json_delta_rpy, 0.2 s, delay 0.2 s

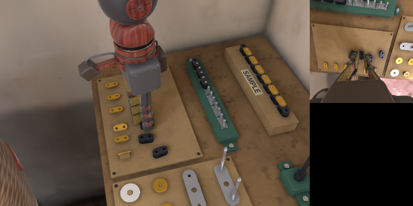R 444 -87 795, 0 0 -100, -29 -96 0, 14. Base. Camera 249 -407 1281, 37 53 -76, 78 -62 -6

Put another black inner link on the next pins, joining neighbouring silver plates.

{"arm": {"position": {"x": 8.0, "y": -1.7, "z": 16.5}, "rotation": {"roll": 0.0, "pitch": 0.0, "yaw": 5.0}, "grip": 0.08}}
